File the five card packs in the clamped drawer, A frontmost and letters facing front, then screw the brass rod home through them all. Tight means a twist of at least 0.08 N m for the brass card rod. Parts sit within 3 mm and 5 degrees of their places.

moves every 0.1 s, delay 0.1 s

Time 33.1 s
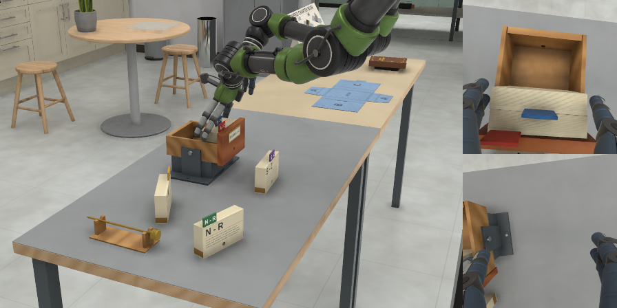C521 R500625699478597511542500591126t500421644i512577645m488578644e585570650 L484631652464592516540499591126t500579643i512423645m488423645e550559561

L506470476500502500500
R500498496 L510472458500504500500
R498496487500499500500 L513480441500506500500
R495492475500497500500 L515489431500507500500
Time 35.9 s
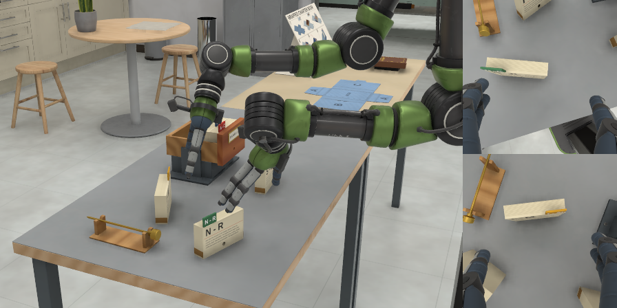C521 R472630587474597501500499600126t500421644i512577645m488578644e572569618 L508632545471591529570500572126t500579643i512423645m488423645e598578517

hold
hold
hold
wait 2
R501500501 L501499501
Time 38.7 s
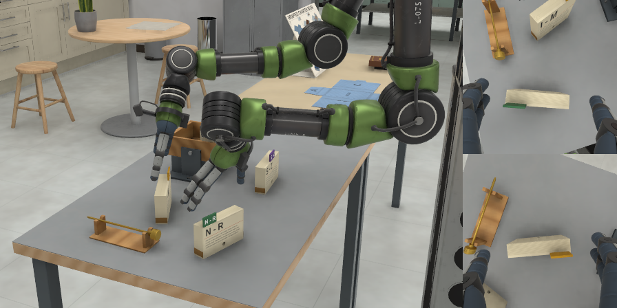C521 R453632587475597500499500600126t500421644i512577645m488578644e553568619 L488632547471591528569499572126t500579643i512423645m488423645e579578519

hold
hold
hold
R500510499
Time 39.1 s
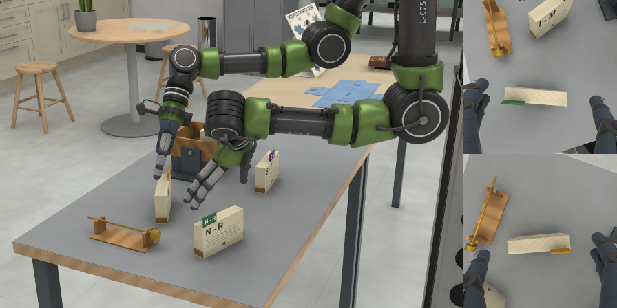C521 R454632587474597500499500600126t500421644i512577645m488578644e553568619 L489632547471591529569500572126t500579643i512423645m488423645e580578519

R501519498
R502529497
R502533498
R502532498 L502499500
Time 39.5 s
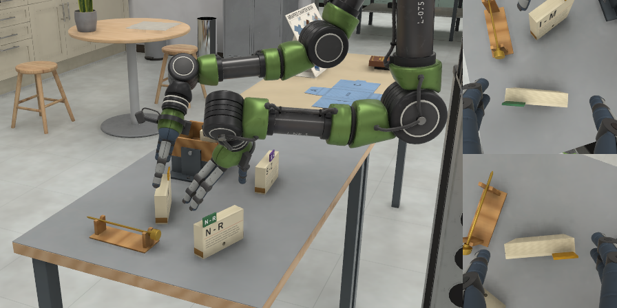C521 R454638586474597500498500600126t500421644i512577645m488578644e552568619 L489632547471591528569500572126t500579643i512423645m488423645e580578519

R501528500t500506502i500495502m500497502
R501520500t500514502i500488502m500490502
R501513500m500489502
R501507500t500505500i500494500m500493501
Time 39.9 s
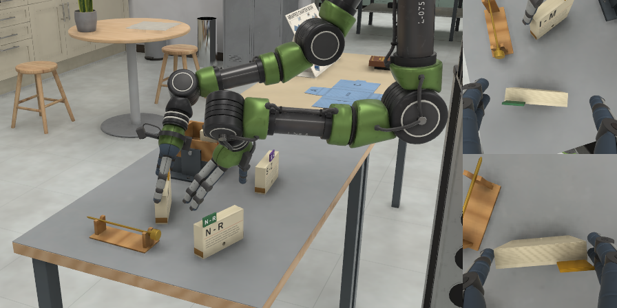C521 R454647586474597500499500600123t500430645i512569646m488571646e549566618 L489632547471591528569500572126t500579643i512423645m488423645e580578519

Rt500503501i500498501m500497501
Rt500511504i500492503m500492503
R501502501t500519505i500486504m500486504
R502502501t500521505i500484504m500484505
R502501502t500522504i500484503m500483504
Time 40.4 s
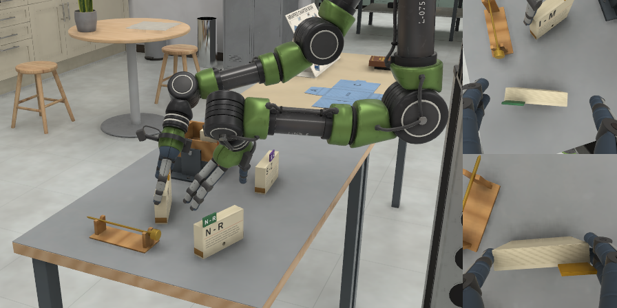C521 R454647586474597499498500600120t500431646i512567647m488569646e549566618 L489632547471591529569500572126t500579643i512423645m488423645e580578519

R503493504m500484504
R504483507500501500500
R506470515500504500500
R509460523500506500500
R512454532500508500500
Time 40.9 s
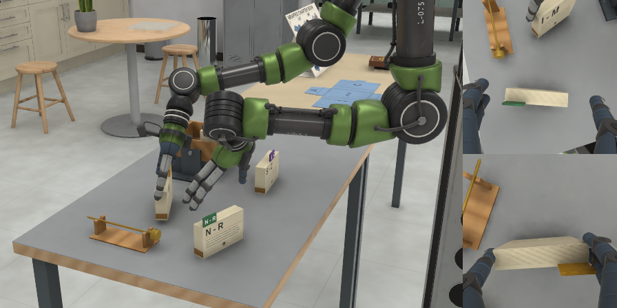C521 R454644588474597500499500600119t500432646i512567647m488569646e551568619 L489632547471591529569500572126t500579643i512423645m488423645e580578519

R515450539500509500500
R516449544500510500500
R516448546500510500500
R516449546501510500500
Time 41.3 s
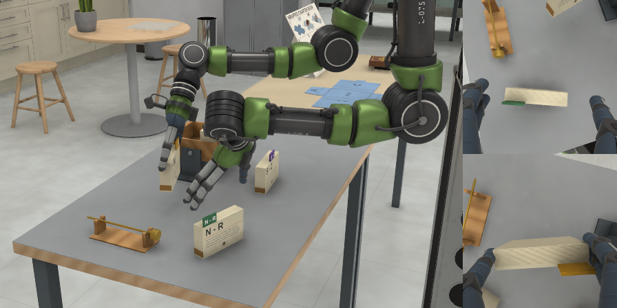C521 R458629599474597502509501600119t500432646i512567647m488569646e560572623 L489632547471591529569500572126t500579643i512423645m488423645e580578519

R516449546501510500500
R517453549501510500500
R518459552500510500500
R520472557500510499500
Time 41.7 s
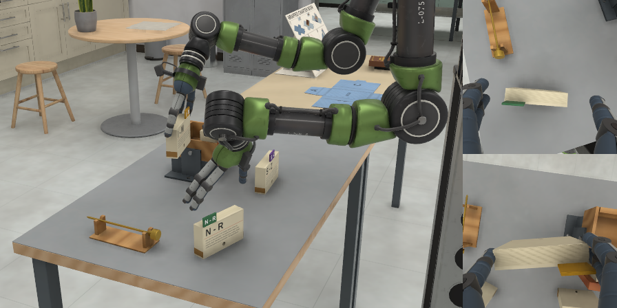C521 R462614613474596505519500598119t500432646i512567647m488569646e566574626 L489632547471591529569500572126t500579643i512423645m488423645e580578519

R522484561500510499500
R523495564500510499500
R523501564500510500500
R521503560501509500500
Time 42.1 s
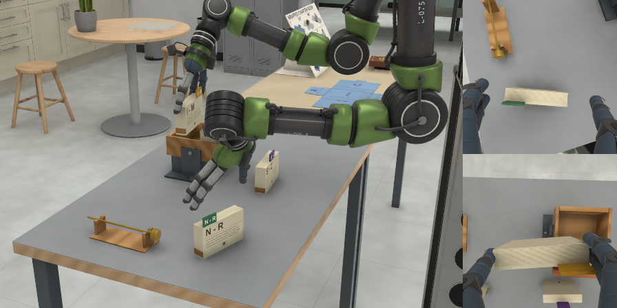C521 R469607632475597507530501595119t500432646i512567647m488569646e570575630 L489632547471591529569500572126t500579643i512423645m488423645e580578519

R519504554501508500500
R516504544501507500500
R512503534
R508501521500504500500
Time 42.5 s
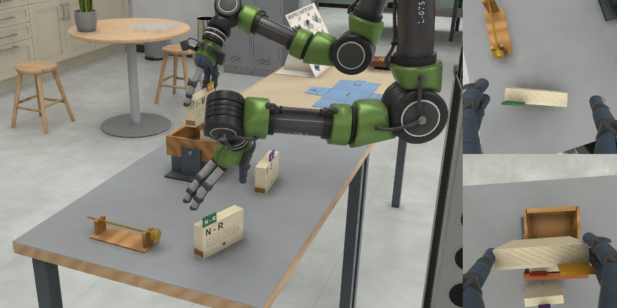C521 R475609651476597510539501592119t500432646i512567647m488569646e574576634 L489632547471591528569500572126t500579643i512423645m488423645e580578519

R505500511
hold
hold
R501499500501500500500
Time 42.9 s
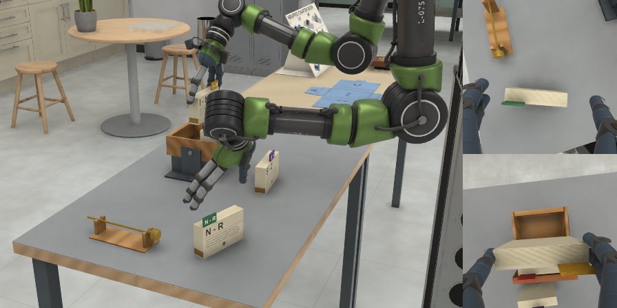C521 R476609655476597510541501591119t500432646i512567647m488569646e575576634 L489632547471591528569500572126t500579643i512423645m488423645e580578519

hold
hold
R500506500500499500500 L501509497
R499513501499498499500 L501518494
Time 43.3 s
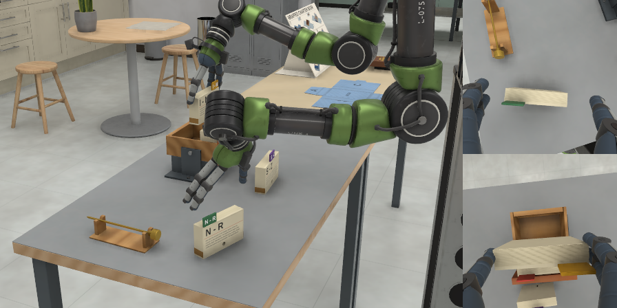C521 R476609655476597511541500591119t500432646i512567647m488569646e575576634 L489632547471591528569500572126t500579643i512423645m488423645e580578519

R499522501 L501529494
R499528500 L501534496
R500533500 L501533498
R501535499 L501529499t500495502i500504502m500504502
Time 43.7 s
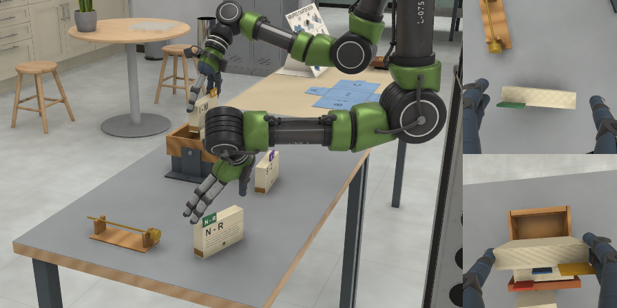C521 R476616656477597509540500592119t500432646i512567647m488569646e574576634 L489640546471591529569499572126t500579643i512423645m488423645e579578519

R502534499 L501521500t500487502i500512502m500511502
R502531499 L501514500m500511502
R503524499 Lt500494500i500506500m500506500
R505518498 Lt500497502i500501501m500502501
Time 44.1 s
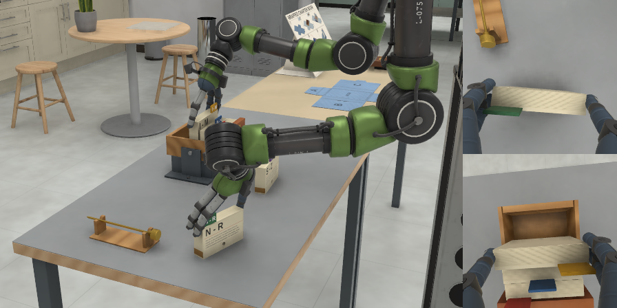C521 R476628655477597509540500592119t500432646i512567647m488569646e576576634 L489647546471591529569500572123t500571644i512431646m488431646e578578519

R504511498 Lt500489504i500507503m500508503
R503506499t500516503i500489502m500489503 L500501500t500481505i500514504m500514504
Rt500505501i500496501m500496501 Lt500479504i500516504m500516504
Rt500499500i500501500m500501500 L501502500i500517504m500517504
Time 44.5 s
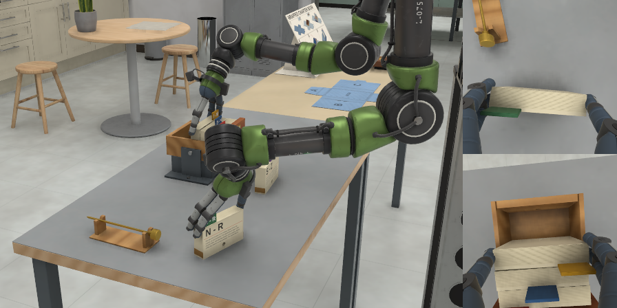C521 R477631655477597509540500592120t500431645i512567647m488569646e576576633 L489647546471591529569500572121t500569646i512431647m488431646e578578519

Rt500498500i500502500m500502500
Rt500498501i500503501m500503501 Lm500518504
Rt500497501i500504501m500504501
Rt500492498i500507498m500507498
Rt500492498
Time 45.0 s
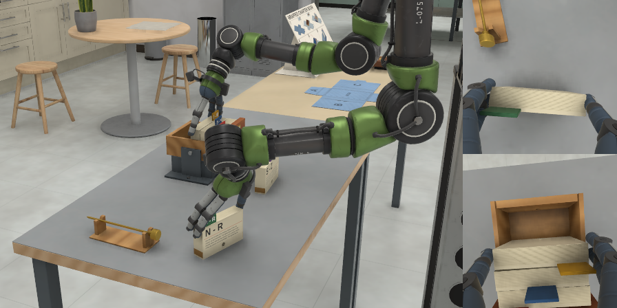C521 R477631655477597509540500592126t500427645i512572647m488575646e576576633 L489647546471591529569500572120t500568646i512431647m488431646e578578519

Rt500496499m500504498 L501501500
Rm500500499
Rm500499500
Rt500501500
L501500500
L500492504
R501497499 L499482510
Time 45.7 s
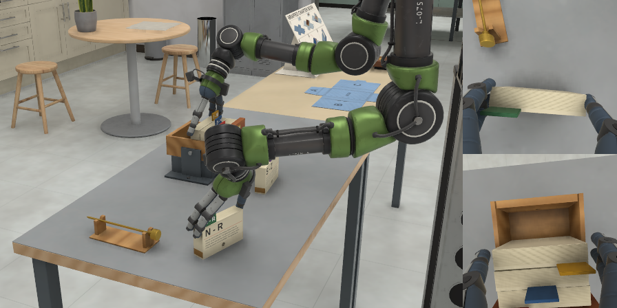C521 R477631655477597509540500592126t500421644i512577645m488578644e576576633 L489647546471591529569500572120t500568646i512431647m488431646e578578519

R501486499 L497472522500498500500
R503474498 L496466534500497500500
R511463493499499499500 L494464547500496500500
R522459486499498498500 L493463555500495501500
